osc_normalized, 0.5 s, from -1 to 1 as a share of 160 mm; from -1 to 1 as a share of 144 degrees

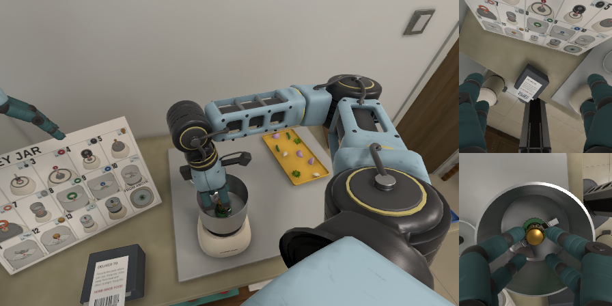R 327 -254 205, -13 -15 -98, -77 64 0, 22, tips 18 -19 131, 19 19 131, -19 19 131, -19 -19 131. L 577 0 380, 0 0 -100, 0 -100 0, 112, tips 19 66 131, 19 -66 131, -19 -66 131, -19 66 131. Base. Head -46 46. Camera 110 -60 658, 47 -50 -72, -72 -69 0

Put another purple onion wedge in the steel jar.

[0.003, -0.038, 0.088, -0.002, -0.002, 0.007, 0.47, 0.000, -0.026, 0.000, 0.000, 0.024, 0.007, 0.000, 0.028, 0.000, 0.000, -0.025, -0.001, 0.000, 0.000, 0.000, 0.000, 0.000, 0.000, -1.00, 0.000, 0.000, 0.000, 0.000, 0.000, 0.000, 0.000, 0.000, 0.000, 0.000, 0.000, 0.000, 0.000, 0.000, 0.000, 0.000, 0.000]
